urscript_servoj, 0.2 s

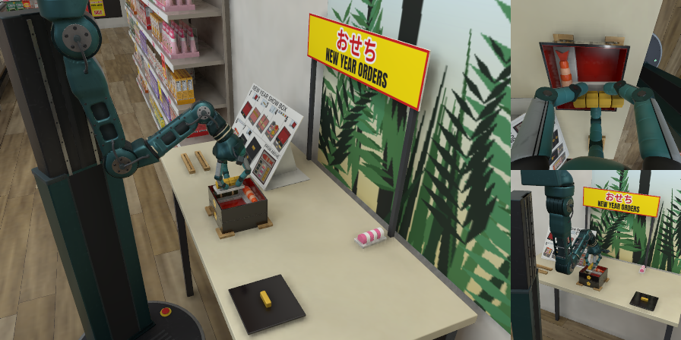R joints -65 1 119 -18 -84 -156, 258 301 143, 0 0 -100, -80 -59 0, 33, tips 0 -23 151, 19 11 151, -25 14 153. Torso joints 830. Base. Camera 1075 -447 810, -60 63 -49, 73 68 -2
servoj([-1.1300, 0.0192, 2.0723, -0.3098, -1.4625, -2.7152])
rq_move(199)
set_thumb([0.000, -0.023, 0.151])
set_index([0.019, 0.011, 0.151])
set_middle([-0.025, 0.014, 0.153])
set_torso([0.830])
set_base([0.000, 0.000, 0.0000])

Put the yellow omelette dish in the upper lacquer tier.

servoj([-1.0356, 0.0149, 2.0433, -0.2660, -1.4108, -2.7702])
rq_move(224)
set_thumb([0.000, -0.018, 0.149])
set_index([0.012, 0.007, 0.148])
set_middle([-0.012, 0.007, 0.148])
set_base([0.000, 0.000, -0.0001])
